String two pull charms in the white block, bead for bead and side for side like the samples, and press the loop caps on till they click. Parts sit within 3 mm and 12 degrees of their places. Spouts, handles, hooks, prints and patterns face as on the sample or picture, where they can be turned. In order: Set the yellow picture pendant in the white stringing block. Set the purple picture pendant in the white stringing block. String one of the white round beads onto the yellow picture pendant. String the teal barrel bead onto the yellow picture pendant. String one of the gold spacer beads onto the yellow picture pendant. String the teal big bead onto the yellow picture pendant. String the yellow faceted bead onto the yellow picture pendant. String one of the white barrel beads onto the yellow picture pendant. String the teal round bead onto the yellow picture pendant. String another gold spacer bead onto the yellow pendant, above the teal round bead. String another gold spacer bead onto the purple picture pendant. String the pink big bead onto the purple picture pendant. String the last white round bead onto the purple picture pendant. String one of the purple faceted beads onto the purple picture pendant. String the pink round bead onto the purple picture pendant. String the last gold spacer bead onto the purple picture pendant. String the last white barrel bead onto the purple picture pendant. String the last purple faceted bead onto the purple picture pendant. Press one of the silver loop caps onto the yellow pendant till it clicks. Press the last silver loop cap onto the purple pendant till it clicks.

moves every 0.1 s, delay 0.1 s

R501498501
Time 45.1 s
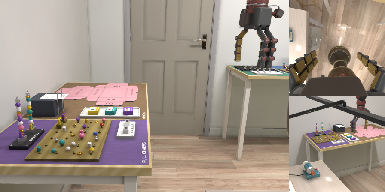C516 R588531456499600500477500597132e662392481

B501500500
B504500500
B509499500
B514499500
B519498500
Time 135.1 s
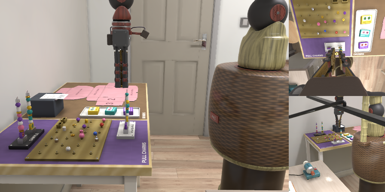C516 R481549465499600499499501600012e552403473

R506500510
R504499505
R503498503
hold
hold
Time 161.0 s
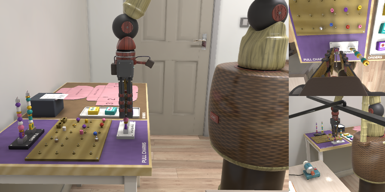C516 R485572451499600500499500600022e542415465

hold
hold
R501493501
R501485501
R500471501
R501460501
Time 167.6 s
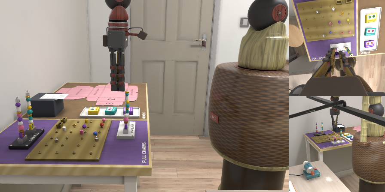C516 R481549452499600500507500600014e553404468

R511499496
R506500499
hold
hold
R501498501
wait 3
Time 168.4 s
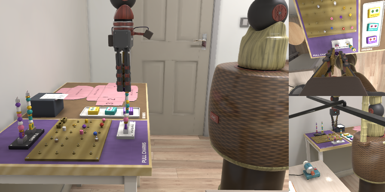C516 R484549451500600500507500600014e554403468

hold
hold
R501499502
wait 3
R503501501497501500500
R504503502495501500500
R503505503496500501500
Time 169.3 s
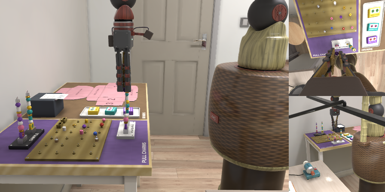C516 R484550451500600497508503600014e554403469

R502506502
R502510501
R501516500
R500525500
R501531501
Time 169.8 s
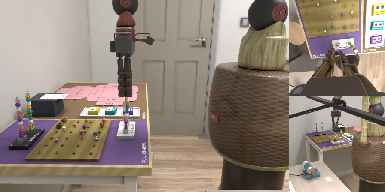C516 R485556451500600495508505600014e550407468

R501528501
R501520501499500500510
R501511501500500500509
R501505501500500501500
hold
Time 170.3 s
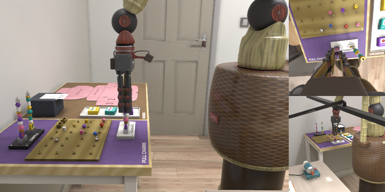C516 R484568451500600495508505600015e544413467

hold
hold
hold
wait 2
R501493501
R501485501
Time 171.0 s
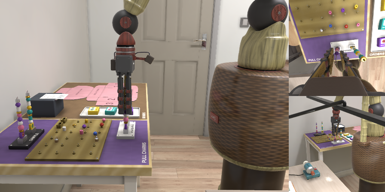C516 R485569451500600495508505600023e544413467

R501473501
R501463501
R500457501
R501458501
R499466502
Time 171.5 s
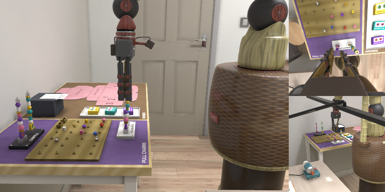C516 R485552451499600495508505600023e555403469

R497476504
R492492510501499499500
R487506515501498499500
R482521521501498500500
R478530525501498500500
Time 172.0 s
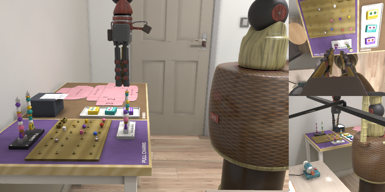C516 R480547455500600496506504600023e552404471

R478536527502497500500
R477537528502497501500
R477537528502497501500
R477535527502498501500
R481533523501498501500
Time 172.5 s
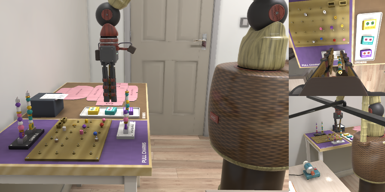C516 R467566469501600498501502600023e534419476

R485529518501498502500
R491522511
R496515506
R499508502
R500504500
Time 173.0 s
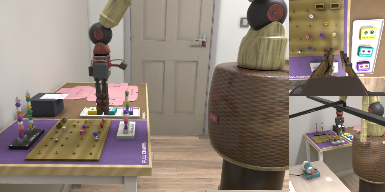C516 R461579476500600499499501600023e527427478

hold
R501499500
hold
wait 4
R501498499
hold
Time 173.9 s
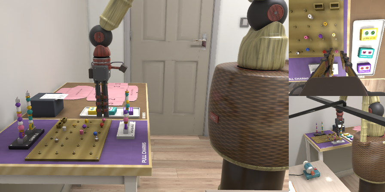C516 R461580476499600500499500600023e527428478

hold
hold
R501504500
R501509500
R501512500
R501511501500500500486
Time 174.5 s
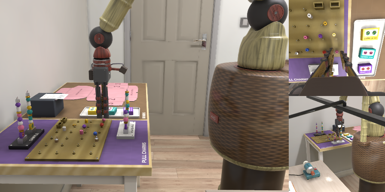C516 R461583476499600500499500600023e525431478

R502507501
R501503500
hold
hold
hold
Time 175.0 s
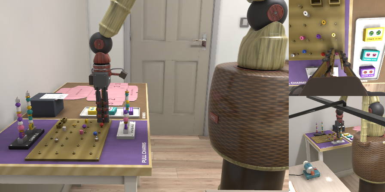C516 R461586476500600500499500600012e524432478

hold
R501498500500500500497
R501498500500500500497
R501498500500500500497
R501499500500500500497
R501499500500500500497
R501496500
R501490500
R502480499
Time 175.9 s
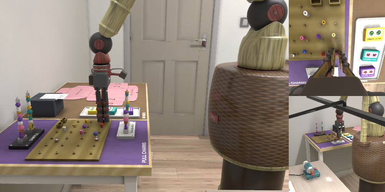C516 R461586476500600500499500600011e525431478

R504469497
R508460492
R514456485
R519456479
R522457476
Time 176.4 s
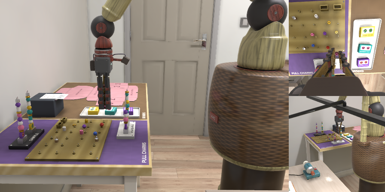C516 R465568471499600500499500600011e536417475

R523460474
R524463473
R525471473
R524481474
R521491478
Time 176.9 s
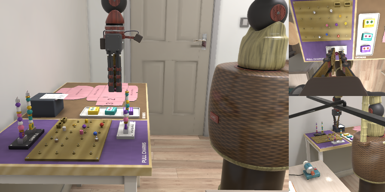C516 R478550458499600500499500600011e551405470

R516497483
R510500490
R506500495
hold
hold
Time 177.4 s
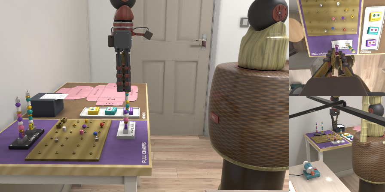C516 R484549451500600500499500600011e554403467

hold
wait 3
R501498502
hold
hold
hold
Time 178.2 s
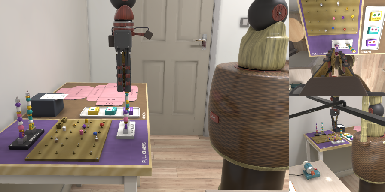C516 R484549451500600500499500600011e554403468

R502501501
R504504501
R504505501
R502505501
R501508501
R501512501
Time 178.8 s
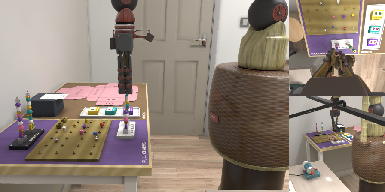C516 R485552451500600500499500600011e553405467

R501519501
R501525501
R501523501
R501516501500500501511
R501508502
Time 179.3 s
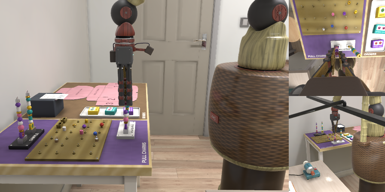C516 R484563451500600500499500600011e546411466

R502504502
hold
hold
hold
hold
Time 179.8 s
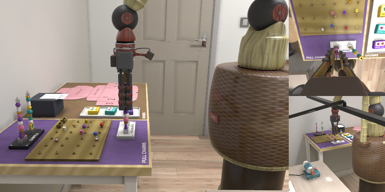C516 R485565451499600500499500600023e546411466

hold
hold
R501492501
R501484501
R501470501
R501460501
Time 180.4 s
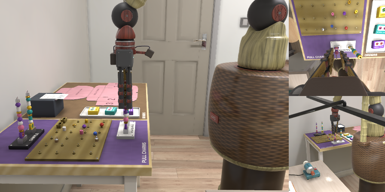C516 R485561451500600500499500600023e549408466

R499456501500503500500
R498460501500507499500
R490470504500512499500
R480481507500516499500
R472493510500518499500
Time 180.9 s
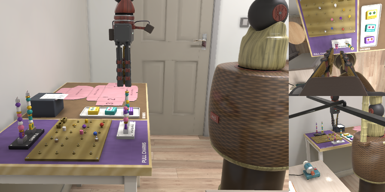C516 R482542452500600500512500599023e556401469

R469501512500519500500
R470509511500519501500
R473514510500519501500
R475518509500520501500
R476521509500520501500
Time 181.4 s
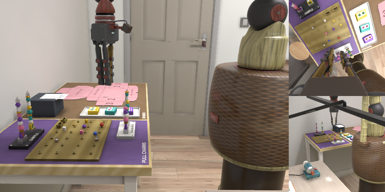C516 R466547457500600500545500589023e543409470

R477522509500519501500
R478523509500519500500
R478522508500519501500
R477522508500519501500
R477522508500519501500
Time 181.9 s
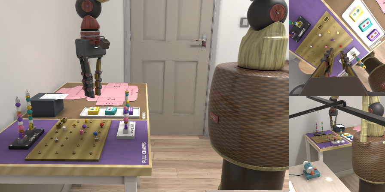C516 R453559461500600499573500568023e530421471

R477522508500519501500
R477522508500519501500
R478522508500519501500
R480524508500519501500
R481524507501516501500
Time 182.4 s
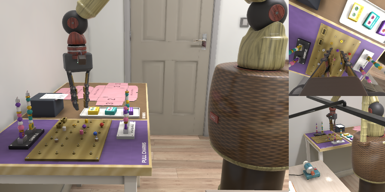C516 R441572464501600499592500538023e519435473

R486521505501510501500
R491516503
R497510502
R501505501
hold
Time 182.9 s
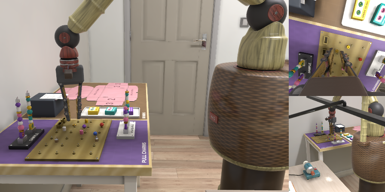C516 R435582466500600500596500526023e514442473

hold
hold
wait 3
R501498499
hold
hold
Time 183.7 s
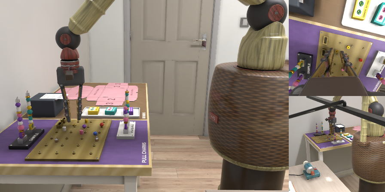C516 R435582466500600500596500527023e514442473

hold
R501503501
R501508501
R502511501
R501510500499500501486
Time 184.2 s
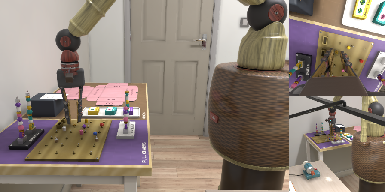C516 R435585466500600500596500527023e513445473

R501507500
R501503500
hold
hold
hold
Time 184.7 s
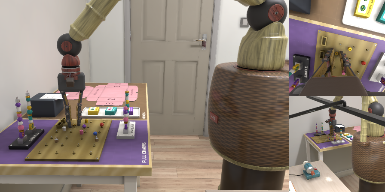C516 R435588466499600499596501526012e513446473

hold
hold
R501498500500500500497
R501498500500500500497
R501498500500500500497
R501498501500500500497
R501498501500500500505
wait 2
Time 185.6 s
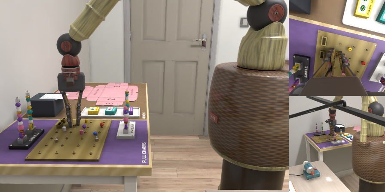C516 R435588466499600499596501527012e513446473

hold
R501493501
R502486500500499500500
R507475498500495500500
R514468496500491500500
R525464493500487500500
R535465490500485499500
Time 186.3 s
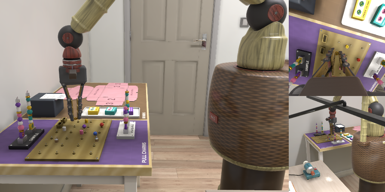C516 R437579466499600499594501533012e517439473

R541467488500484499500
R542468487500483499500
R543469487500483499500
R542470487500483498500
R542470487500483498500
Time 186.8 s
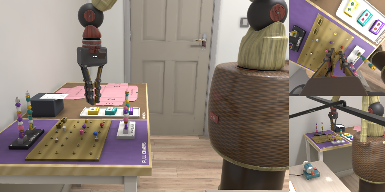C516 R460561459498600499579502561012e537415470

R542472488500484499500
R539478489500486499500
R534485490500488499500
R526493493500491498500
R518497495500494499500
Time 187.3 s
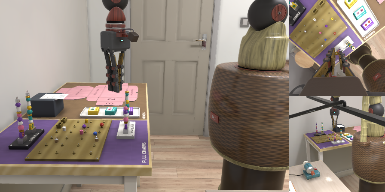C516 R479550453499600500561501580012e552404468

R510499498500497499500
R506499500
R503498500499499500500
hold
hold
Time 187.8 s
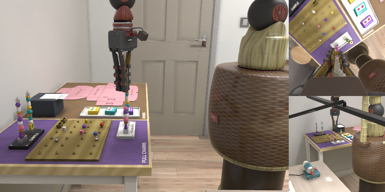C516 R483550452500600499557500582012e554403468

hold
R503501500497500500500
R505503499495500500500
R504504500496500500500
R502504501
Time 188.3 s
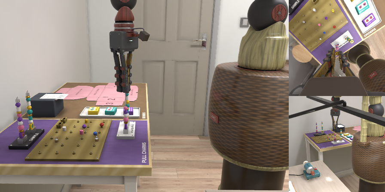C516 R484551451500600495557504582012e554404469

R502506501
R502508500
R501514500
R501519501
R501519501
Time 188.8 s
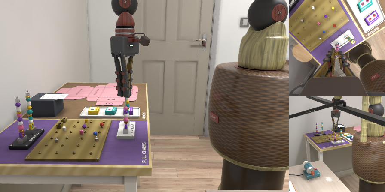C516 R485557451500600495557504582012e550407468

R500513501499500501511
R501507501
R502503501
hold
hold
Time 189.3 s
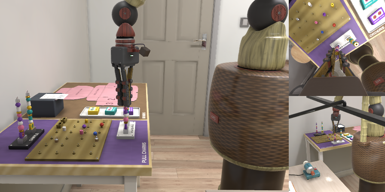C516 R485562451500600494557505582012e547410468

R500499501
hold
hold
R501498501
hold
hold
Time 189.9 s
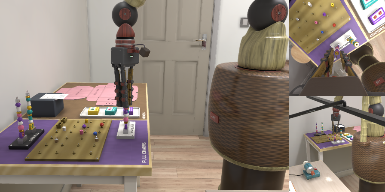C516 R485563451500600494556505582023e547410468

R496497504
R489497509500501500500
R476497515501503500500
R465498518501504500500
R455504513501506500500
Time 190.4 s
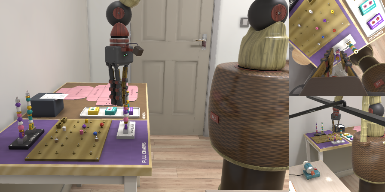C516 R475562456500600495559504580023e542412470

R450511506502508500500
R448516500502508500500
R447516497502508501494
R448517496502508501500
R449516496502508501500
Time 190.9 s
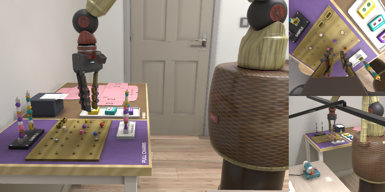C516 R450569456501600498569501572023e528425469

R455517497501507501500
R462517497501506502500
R475516498
R486513498
R495508500
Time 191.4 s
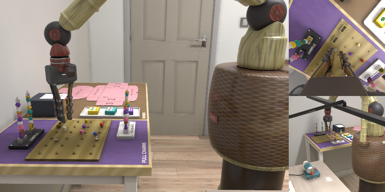C516 R430580455500600500576500565017e513445467

R499504500
hold
hold
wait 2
R501499500500501500500
R501501501
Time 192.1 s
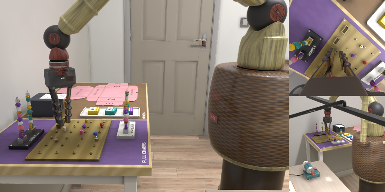C516 R429581455499600500576501565017e512446467

R501505501
R501509501
R501512500
R501510500500500500491
R501506500
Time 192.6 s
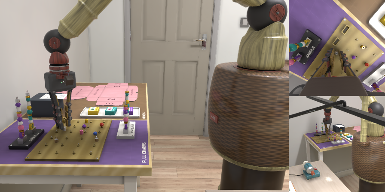C516 R429586455500600500576500565017e511450467

hold
hold
hold
hold
hold
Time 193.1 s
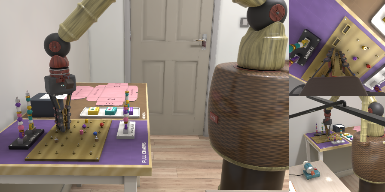C516 R429587454500600500576500565010e511450467

R501499501500500500497
hold
hold
R501492500
R502485500500499500500
R508474500500495501500
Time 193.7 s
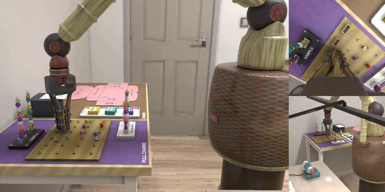C516 R429586454500600500576500565009e511449467

R517467500500491500500
R529464498500487500500
R539465497500484499500
R546468497500483499500
R547469498500484499500
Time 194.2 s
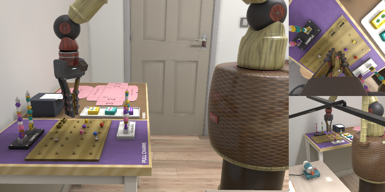C516 R443570454499600500561501579009e524429467

R547470497500484499500
R546470497500483499500
R547470497500483499500
R546471498500484499500
R543477498500486499500
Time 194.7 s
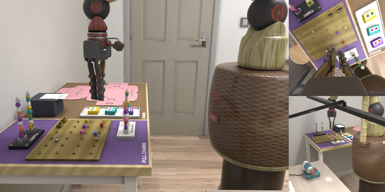C516 R467554452498600500535501594009e544410467

R538484498500488498500
R529492498500490498500
R520497499500493499500
R512499500
R507498501500498499500
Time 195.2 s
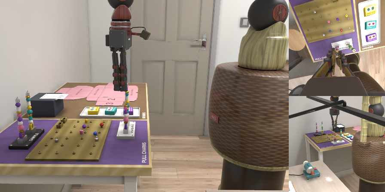C516 R483549451499600500518500598009e554404468

hold
hold
R501499501
hold
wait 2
R503501501
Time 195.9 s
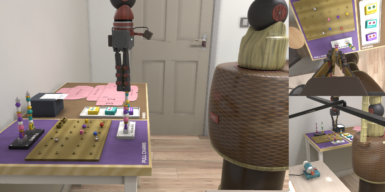C516 R484549451500600500516500599009e554403468

R504503501
R504505501
R502506500
R501510501
R501514501
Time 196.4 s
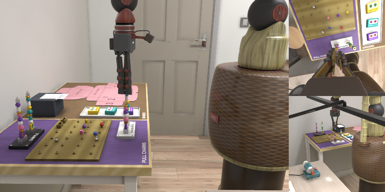C516 R484553451500600500516500599009e553405467

R501517501
R501516501500500500514
R501511501
R501505501
R501501501
